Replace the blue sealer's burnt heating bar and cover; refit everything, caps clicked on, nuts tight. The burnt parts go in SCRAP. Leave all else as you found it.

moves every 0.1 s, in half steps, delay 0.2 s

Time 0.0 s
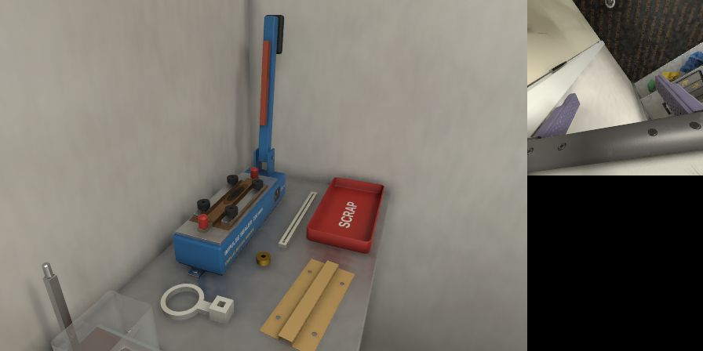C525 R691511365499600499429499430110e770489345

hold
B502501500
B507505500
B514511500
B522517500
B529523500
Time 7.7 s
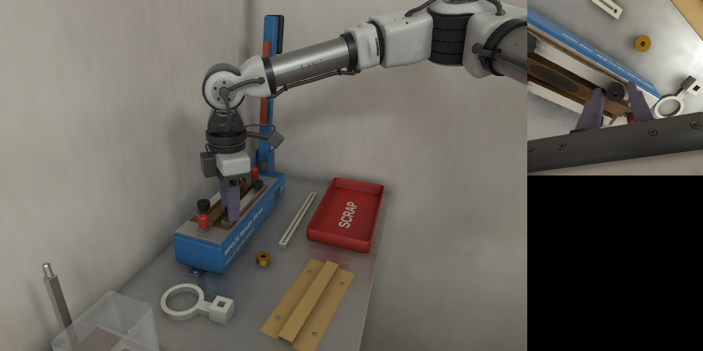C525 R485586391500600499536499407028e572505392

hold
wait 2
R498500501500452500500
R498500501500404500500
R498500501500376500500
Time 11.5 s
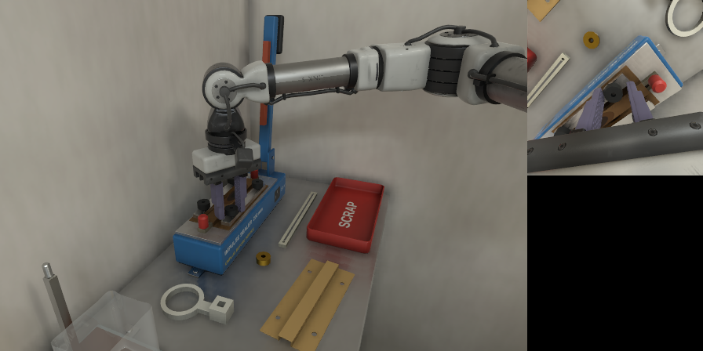C525 R485586391500600499409500459034e574518394

R500500500500626500500
R500500500500626500500
R500500500501626502500
R500500500501624502500
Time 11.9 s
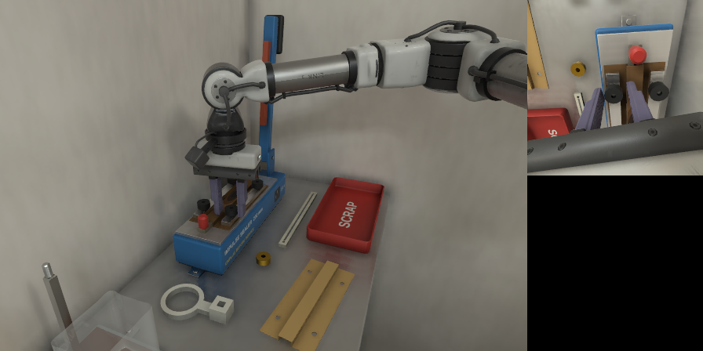C525 R485586391501600499410501544034e574516394

R500500500500624500500
R500500500500626500500e500500500
R500500500500626500500
R500500500500626500500
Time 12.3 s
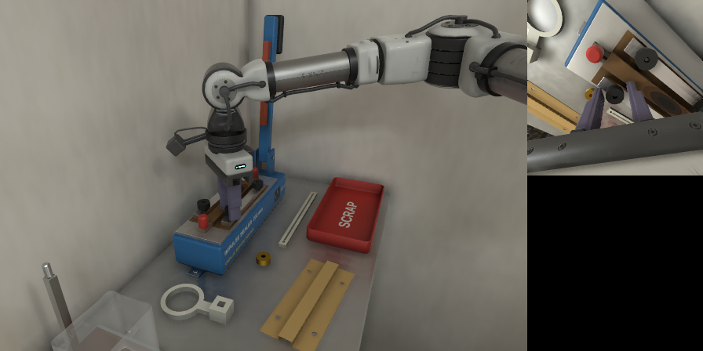C525 R485586391500600499475501597034e573515394

R501500502500626500500
R500500500501624502500
R500500500501624502500
R500500500500626500500
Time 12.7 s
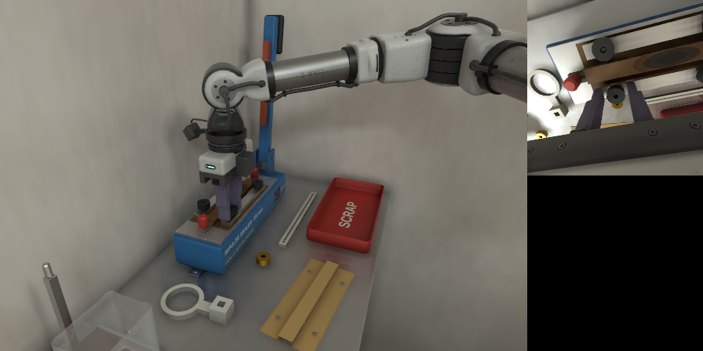C525 R485586392500600499558501581034e574513394

R500500500500626500500
R500500500500626500500
R499500498500618500480
R500500500500582500500
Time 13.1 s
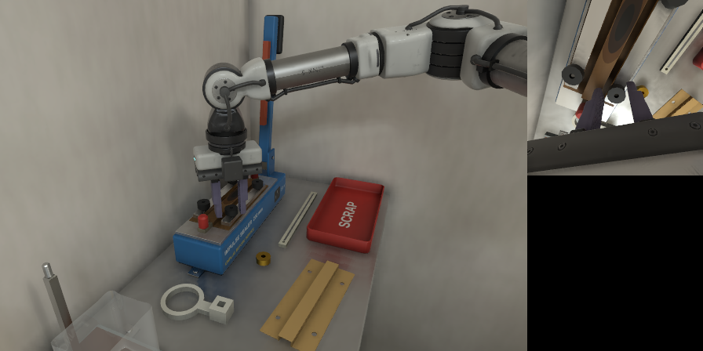C525 R485586392500600499600500508034e573510393

R500500500500534500500
R498500501501466502500
R496500501500410500500
R496500501500380500500
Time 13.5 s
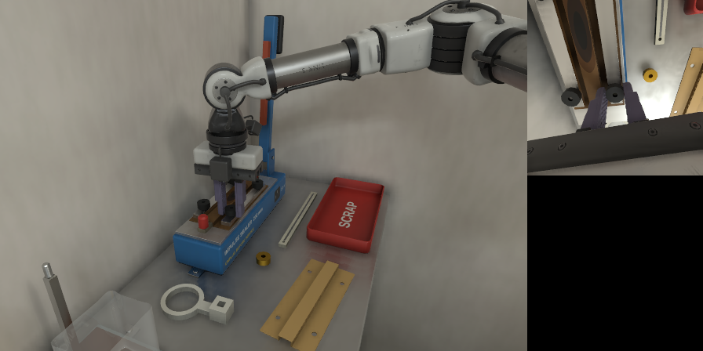C525 R485586391501600499598499480024e573509393

R496500501500374500500
R496500501500372500500
R496500501500370500500
R496500501500370500500
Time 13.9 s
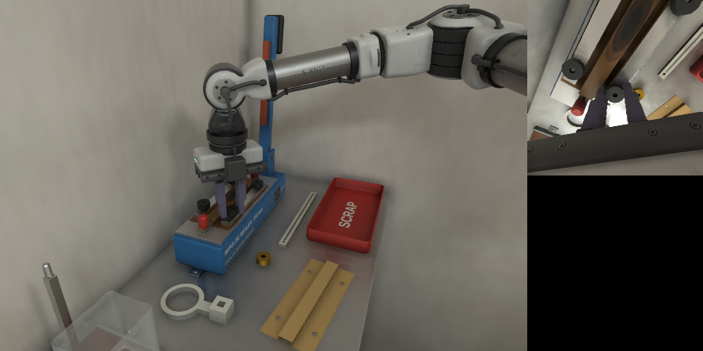C525 R485586391501600499581500559024e574512393

R496500501500372500500
R496500501500372500500
R496500501500372500500
R496500501498372501500
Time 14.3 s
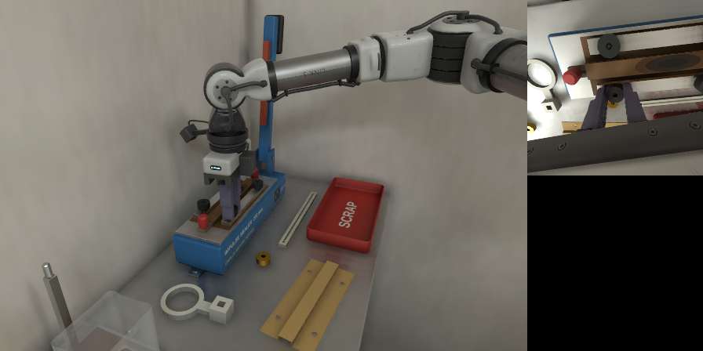C525 R485586391501600500507500600024e574514394

R494500499498372501500
R494500499500372500500
R494500499499372498500
R496500498499372498500
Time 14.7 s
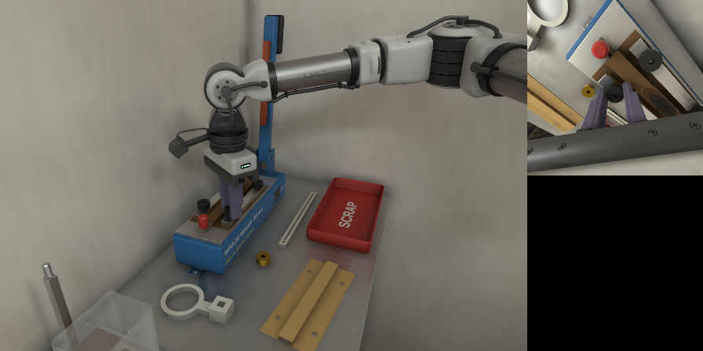C525 R485586391500600500428500570024e574515394

R496500498499372498500
R496500498497370500500e498518501
R496500498497370500500
R497500500499372498500
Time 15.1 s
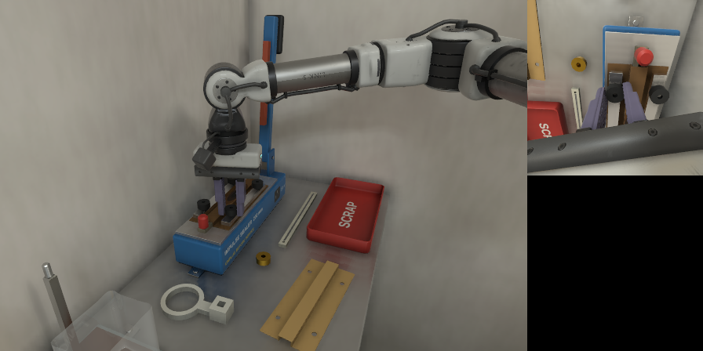C525 R485586392500600500401500490024e574517394

R497500500500372500500
R497500500500372500500
R497500500500378500510
R497500500500414500500
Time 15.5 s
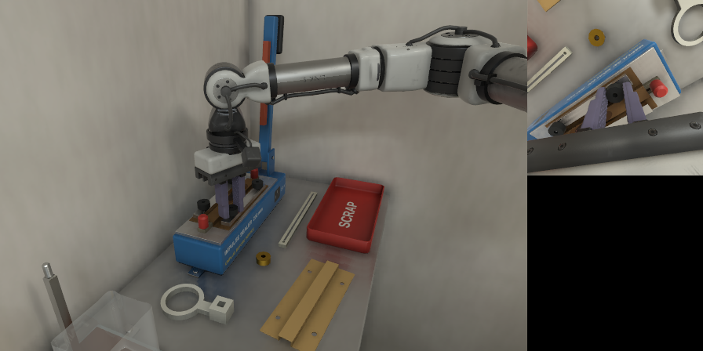C525 R485586391500600499444500417024e575519394

R497500500500454500500
hold
hold
hold
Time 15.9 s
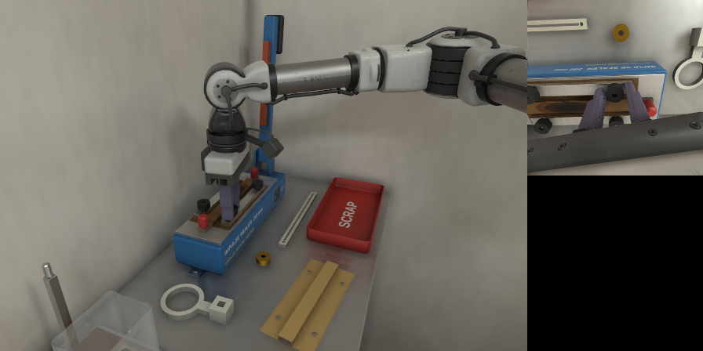C525 R485586391500600499481499402034e574519394

hold
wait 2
R500500500500548500500
R500500500500596500500
R500500500500622500500
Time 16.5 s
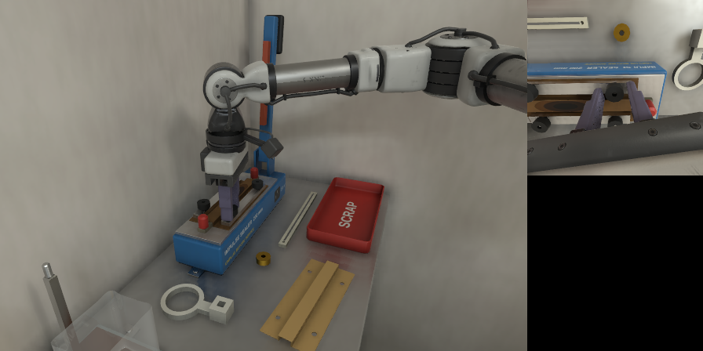C525 R485586391500600499471499404034e574519394

R500500500500624500500
R500500500500626500500
R500500500500626500500
R500500500500626500500
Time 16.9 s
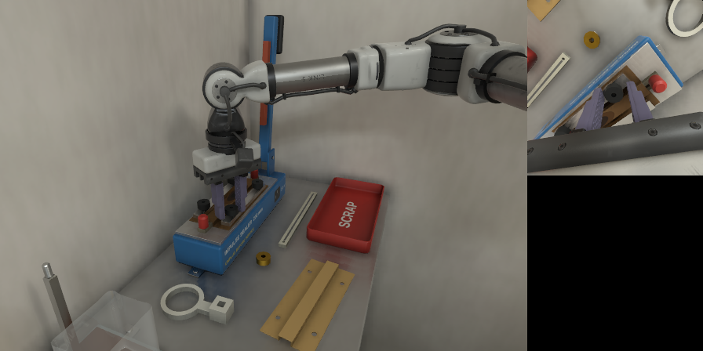C525 R485586391500600499409500459034e574517394

R500500500500626500500e500502500
R500500500501626502500
R500500500501624502500
R500498500500624500500
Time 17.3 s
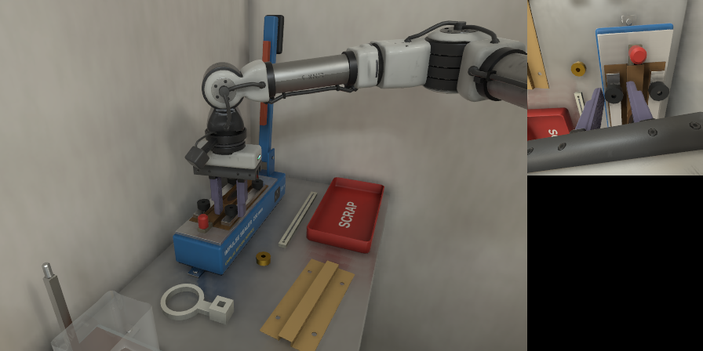C525 R485586391500600499410501544034e574517394

R500500500498626501500
R500500500500626500500
R500500500500626500500
R500500500500624500500
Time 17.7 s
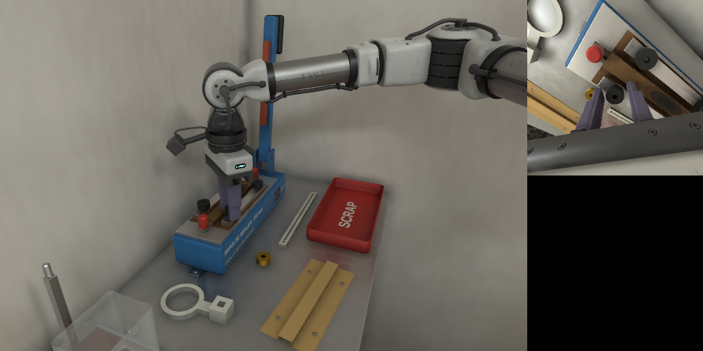C525 R485586391500600499476501597034e574515394

R500500500501626502500
R500500500501626502500
R500500500500626500500
R500500500500624500500
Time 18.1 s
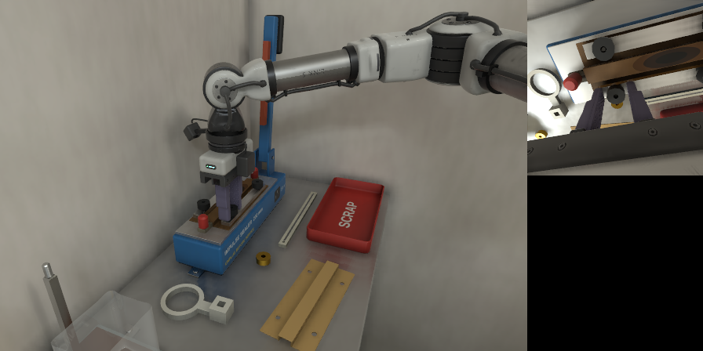C525 R485586391500600499559501581034e574513394

R500500500500624500500
R500500500500626500500
R500500500500620500480
R500500500500582500500
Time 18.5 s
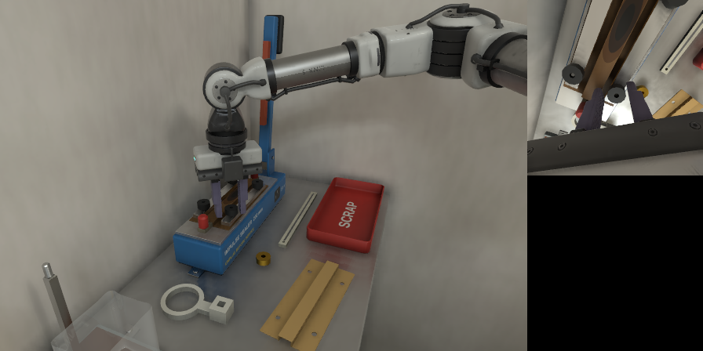C525 R485586391500600499600500508034e573510393

hold
R500500500500466500500
R496500501500410500500
R496500501500380500500
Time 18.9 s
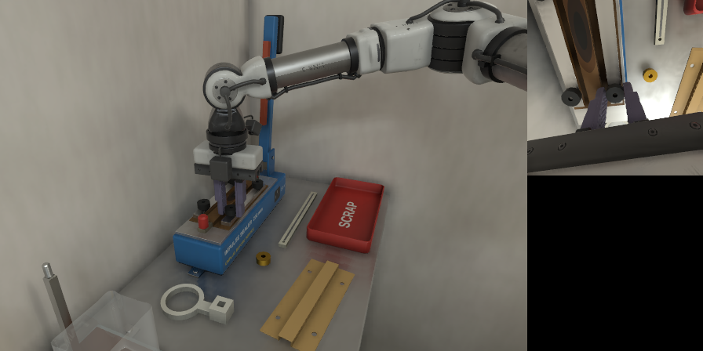C525 R485586391501600499598499480024e573509393

R496500501500374500500
R496500501500372500500
R496500501500372500500e502520503
R496500501500372500500
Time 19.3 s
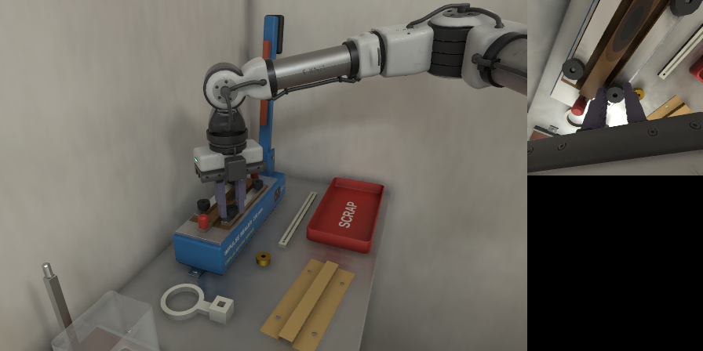C525 R485586391500600500581500559024e574511393

R496500501500372500500
R496500501500372500500
R496500501500372500500
R496500501500372500500
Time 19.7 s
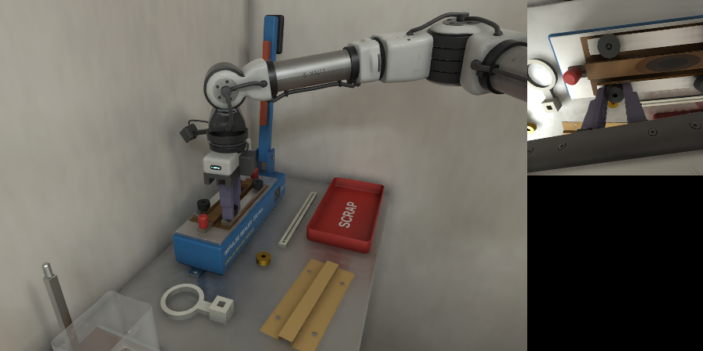C525 R485586391500600500507500600024e574514394

R496500501500372500500
R496500501499372498500
R496500501499372498500
R496500498499372498500
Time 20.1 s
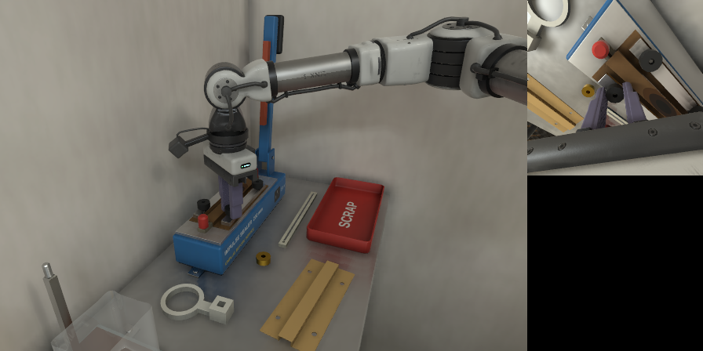C525 R485586391500600500428501569024e574516394

R496500498498372501500
R496500498497372500500
R497500500499372498500
R497500500500372500500
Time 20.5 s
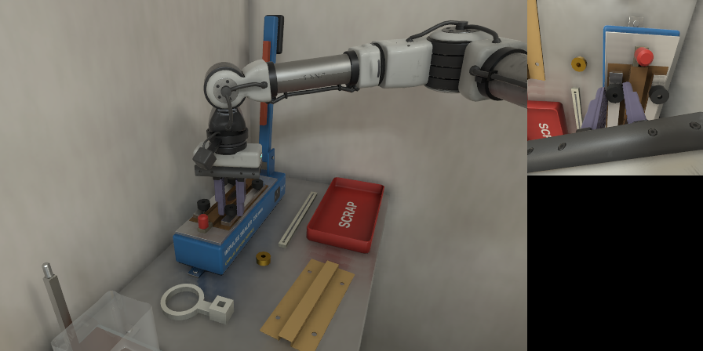C525 R485586391500600499401500490024e574517394

R497500500500372500500
R497500500500372500500
R497500500500378500510
R497500500500414500500
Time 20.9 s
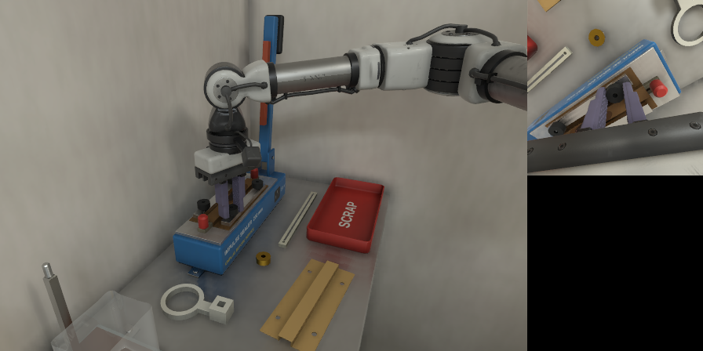C525 R485586391500600499444500417024e575518394

R497500500500456500500
R497500500500484500500
hold
hold
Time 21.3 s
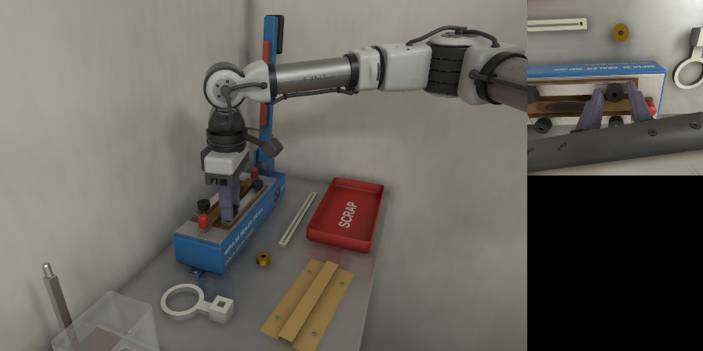C525 R485586391500600499481499402034e574519394

hold
hold
R500500500500548500500e500504500
R500500500500596500500
R500498500500624500500
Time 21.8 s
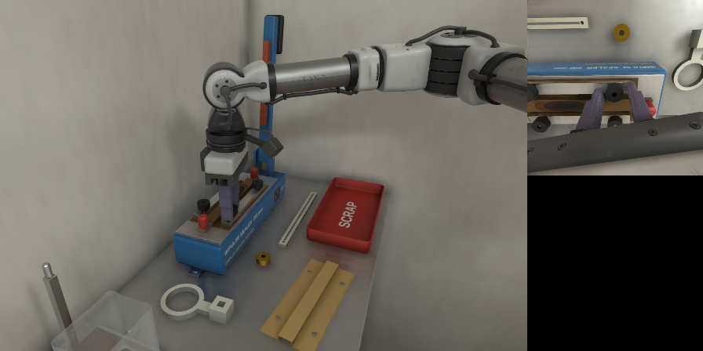C525 R485586391500600499480499402034e574519394

R500498500500624500500
R500500500500626500500
R500500500500626500500
R500500500500626500500
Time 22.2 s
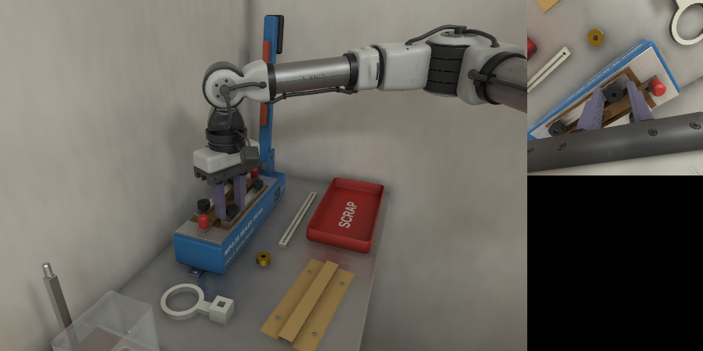C525 R485585391500600499414500449034e574518394

R500500500500624500500e503500500
R500500500500624500500
R500500500500626500500
R500502500500626500500
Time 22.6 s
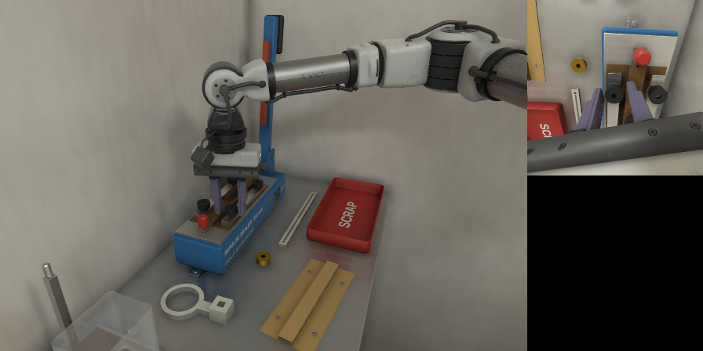C525 R485585391500600499406501533034e574517394

R500500500501626502500
R500500500501626502500
R500500500500626500500
R500500500500624500500
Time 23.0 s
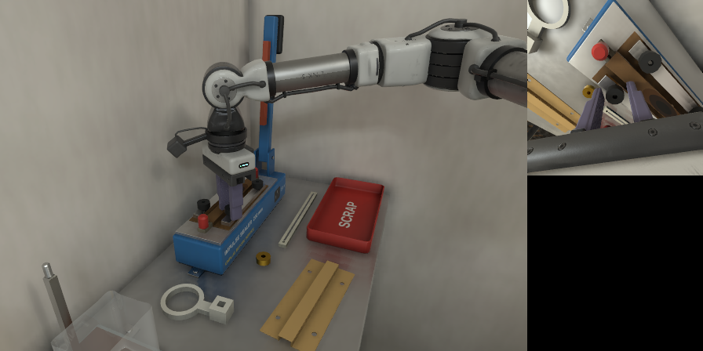C525 R485586391500600499465501594034e574515394

R500500500500624500500
R500500500500626500500
R500500500500626500500
R500500500500626500500
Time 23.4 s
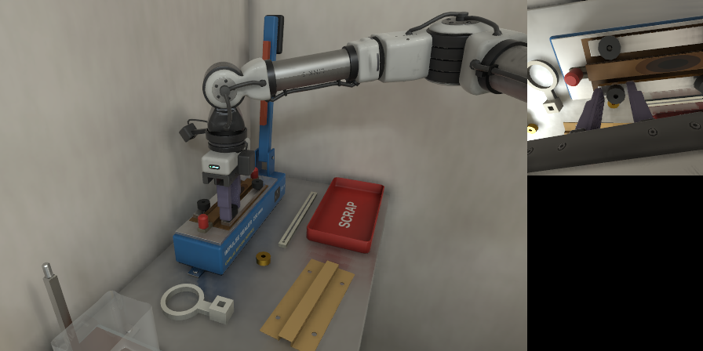C525 R485586391500600499549501587034e574513393

R500500500500624500500e499490498
R500500500500626500500
R500498500500618500480
R500500500500582500500
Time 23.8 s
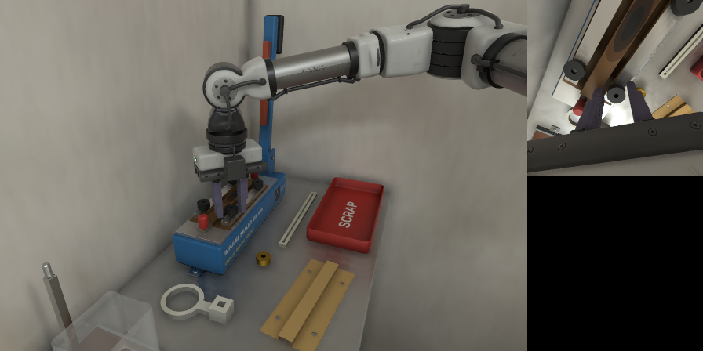C525 R485586391500600499598500519034e573510393

R500500500
R500500500500466500500
R496500501500410500500
R496500501500380500500
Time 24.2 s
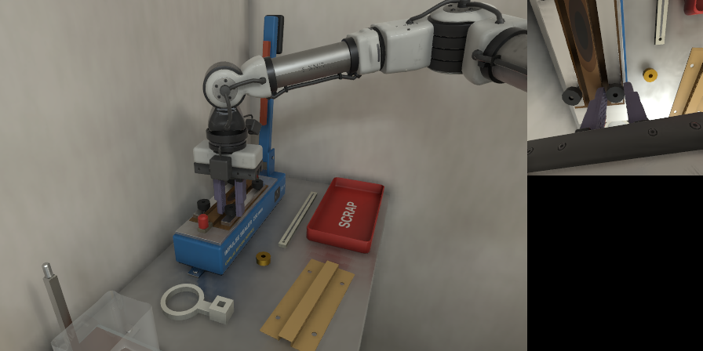C525 R485586391500600499596499473024e573509393

R496500501501374502500
R496498501500372500500
R496498501500372500500
R496498501500372500500
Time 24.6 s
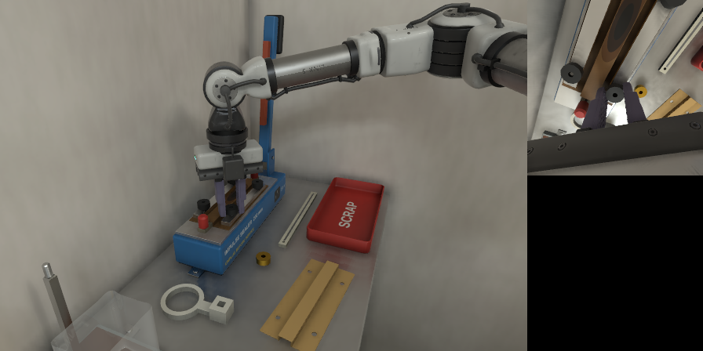C525 R485585391501600499587500550024e573511393

R496498501500372500500
R496498501498372501500
R496498501498372501500
R496498501498372501500
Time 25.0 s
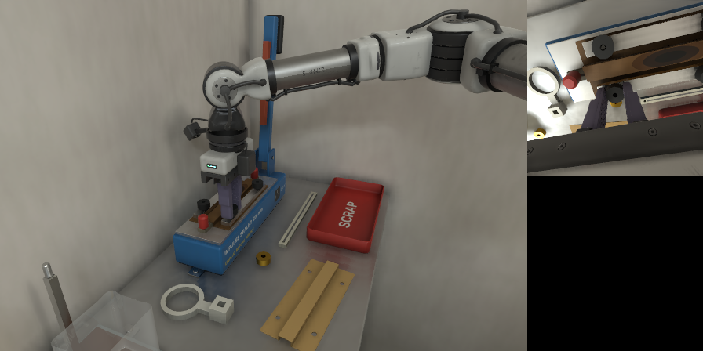C525 R485585391501600499518501598024e574513394

R494498499498372501500
R494496499498372501500
R494496499498372501500
R497496500498372501500
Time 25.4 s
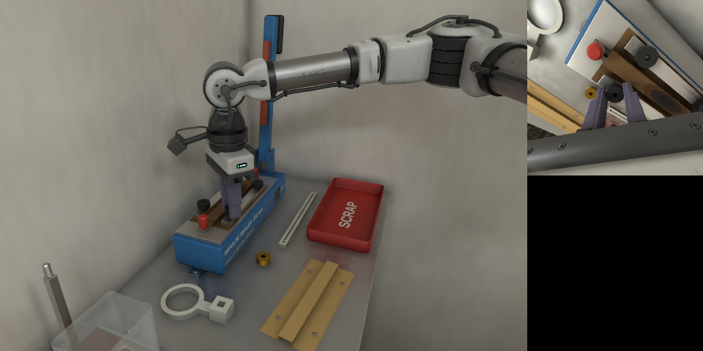C525 R485585391501600500436501577024e574515394

R497496500499372498500
R496496498499372498500
R496496498499372498500
R496496498499372498500
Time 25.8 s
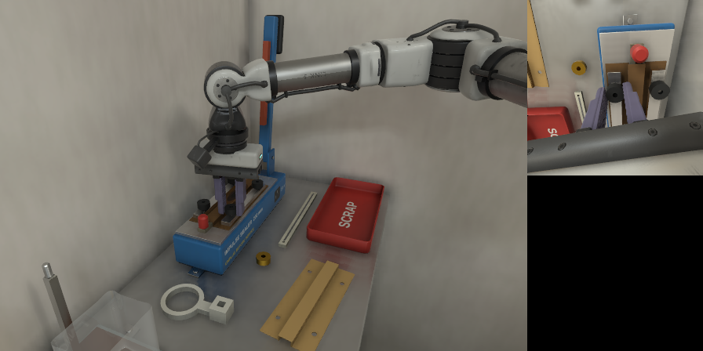C525 R485585391501600500400501501024e574517394

R497496500499380498500e498512501
R497498500498420501500
hold
hold
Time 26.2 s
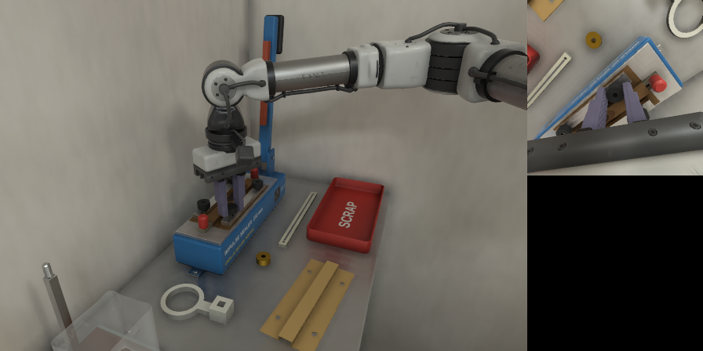C525 R485585391501600499432500427024e574518394

hold
R497490500
R500480500500502500500
R510466500501522502500
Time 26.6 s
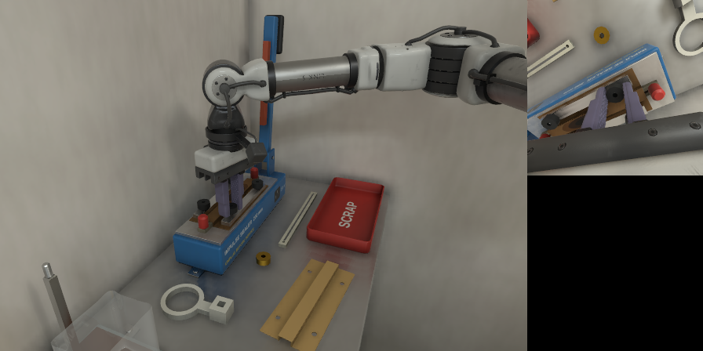C525 R485584391501600499437500422024e574518394

R527462500501550502500
R551472503500578500500
R568492505500598500500
R568522505500608500500
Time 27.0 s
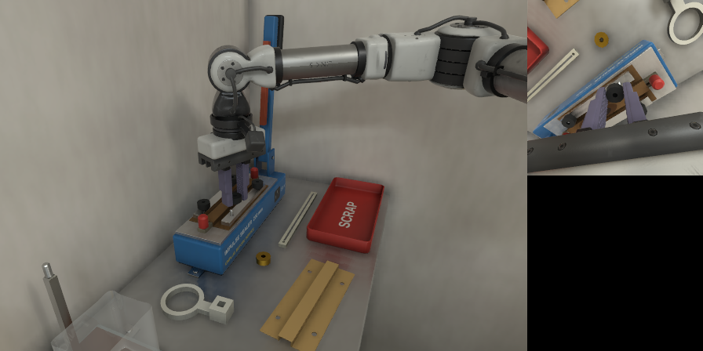C525 R490578392500600500416500445024e580514395

R557546504498612501500
R536566502498612501500
R517576503500610500500
R504580502500610500500
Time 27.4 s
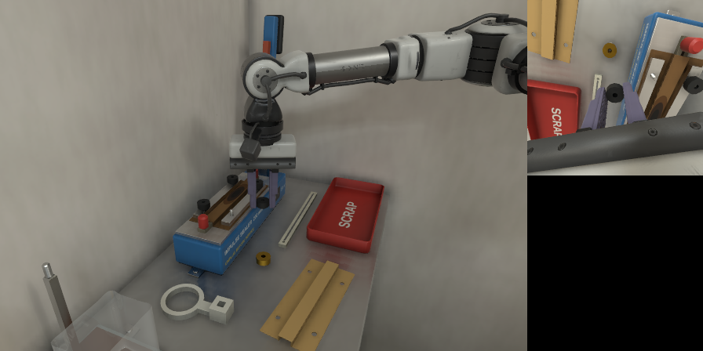C525 R501585392500600499402500518024e591516395

R500578500500604500500
R500566500500574500500
R500552500500540500500
R500536500
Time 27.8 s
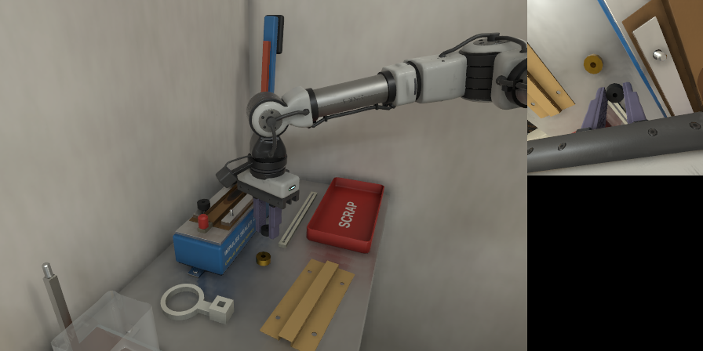C525 R502601392500600499435501576024e590522396

R500524500500504500500
R500512500
hold
hold
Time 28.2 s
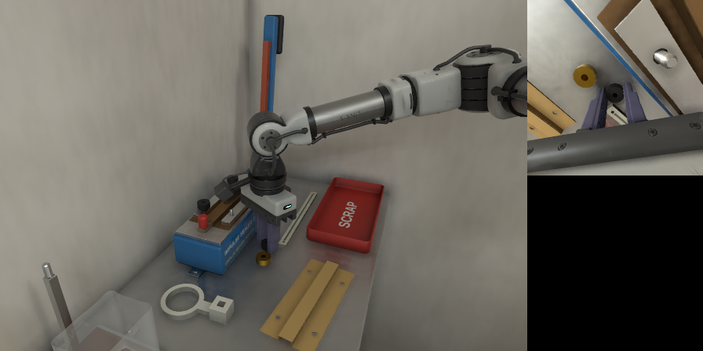C525 R502606392500600499440501580024e589525396

R500504500500500500510
R500502500
hold
hold
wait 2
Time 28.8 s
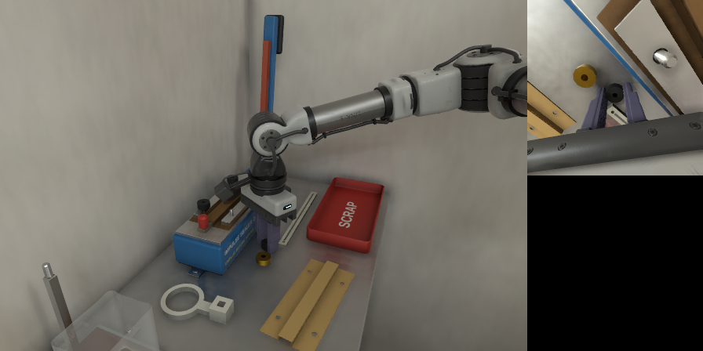C525 R502606392500600499440501580031e589525396

hold
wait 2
R500482500
R500462500500506500500
R500436500500536500500
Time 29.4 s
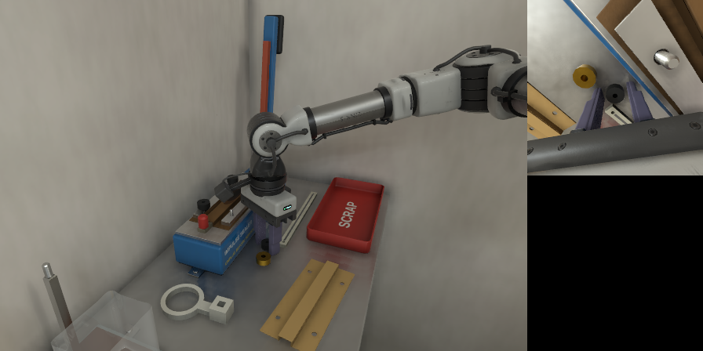C525 R502605392500600499440501580034e589525396

R500420500500570500500
R498406501500594500500
R499404508500604500500
R493412532500608500500e501456494
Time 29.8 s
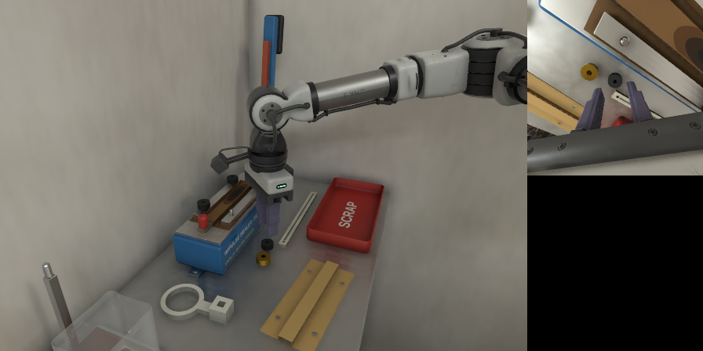C525 R502590392500600499476501597034e591516395

R488428558500608500500e491464494
R484456580500608500500e478478496
R480478593500608500500e472490498
R482500592500602500500
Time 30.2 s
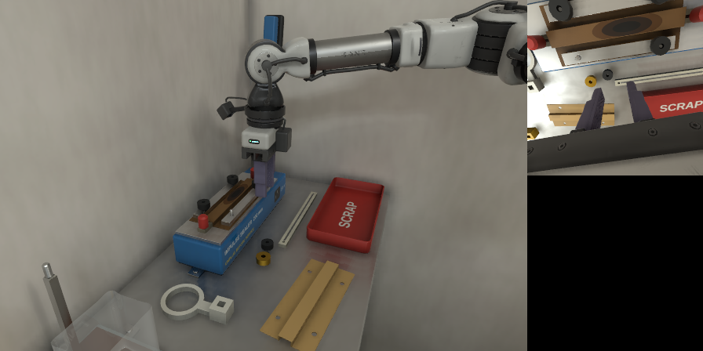C525 R500575403500600499549501587034e589509394

R482514582500590500500
R488526553502562499500
R495532523502536499500
R499524506
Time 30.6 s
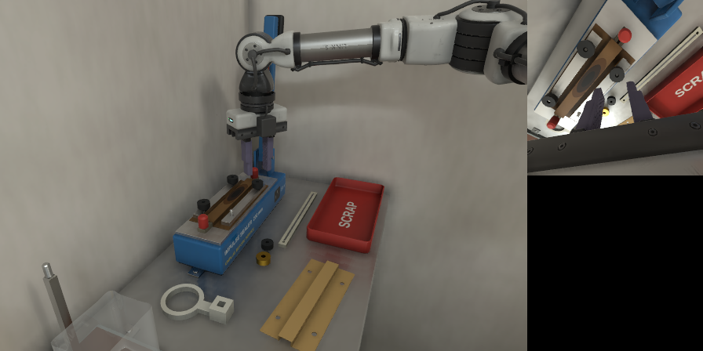C525 R497577418500600498590500543034e583510394

R500512500501504502500
hold
R500500500
hold
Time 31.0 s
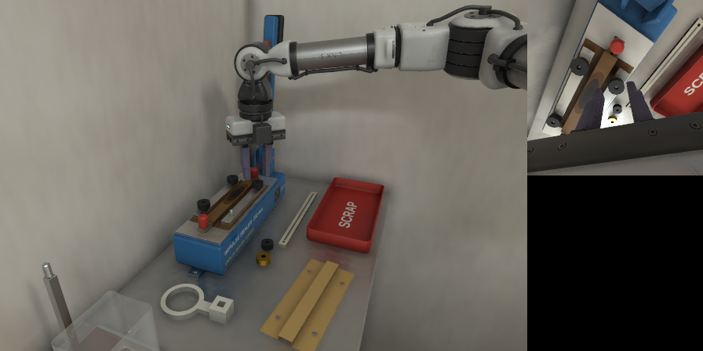C525 R496580419500600499593500536034e582511394

R500506500
R502520499
R503528498
R504528499
R502518499
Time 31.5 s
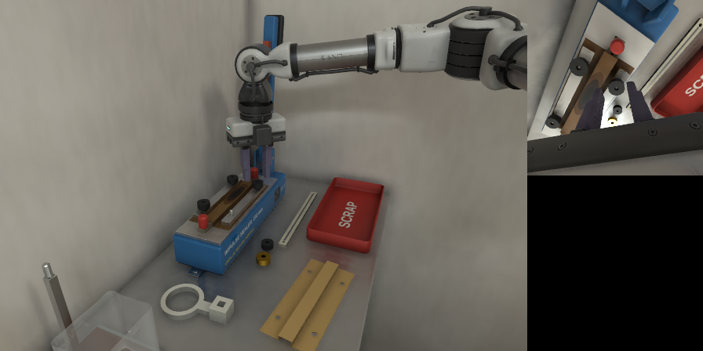C525 R497583419500600499593500537034e583513395

hold
R500502500
R500500500500500500480
hold
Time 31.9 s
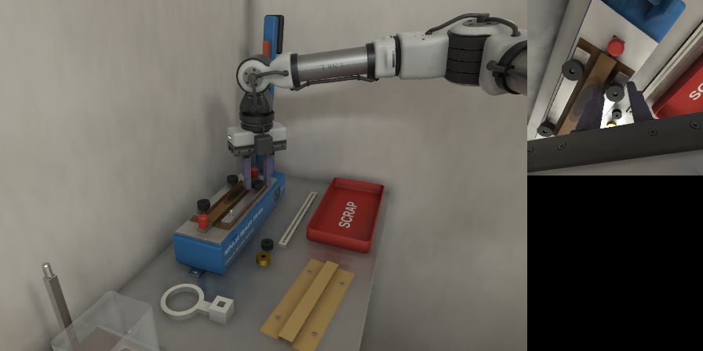C525 R497586419500600499593500537034e583514395

R500500500
hold
hold
hold
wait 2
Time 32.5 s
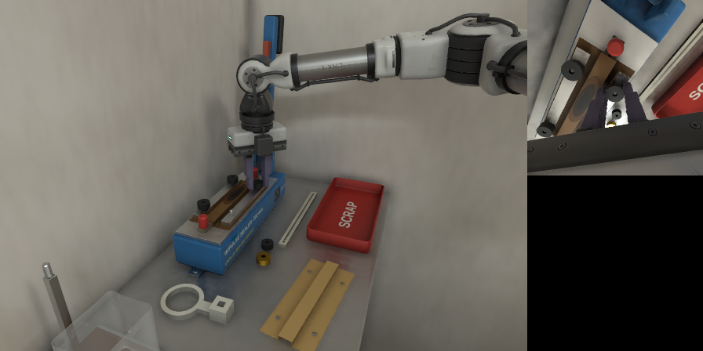C525 R497586419500600499593500537024e583514395

R500500500500452500500
R500500500500406500500
R500500500500380500500
R500500500500378500500
R500500500500376500500
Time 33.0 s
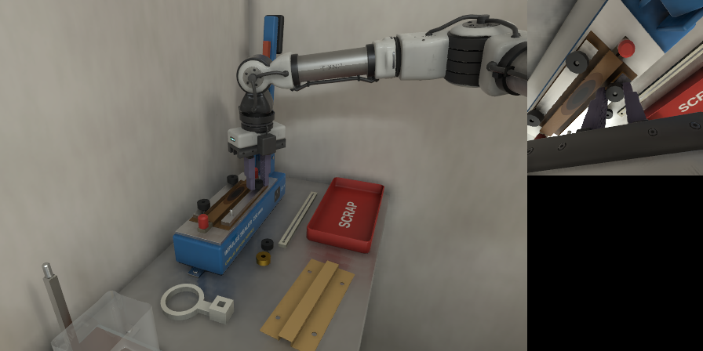C525 R497586419500600499571501570024e583515395

R499500498500378500500
R499500498500378500500
R499500498500378500500
R499500498500376500500
